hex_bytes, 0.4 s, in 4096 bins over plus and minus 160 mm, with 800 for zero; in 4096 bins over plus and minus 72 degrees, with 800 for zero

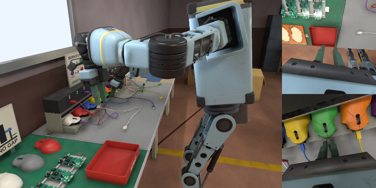R -201 472 1256, -39 91 11, 26 0 97, 12. L -153 278 695, 13 99 -6, 41 0 91, 28. Base. Camera 526, 0 35 94, 100 1 0

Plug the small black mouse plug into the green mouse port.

7D47FE7E0800800800FFF800800800800800800BF8800800800
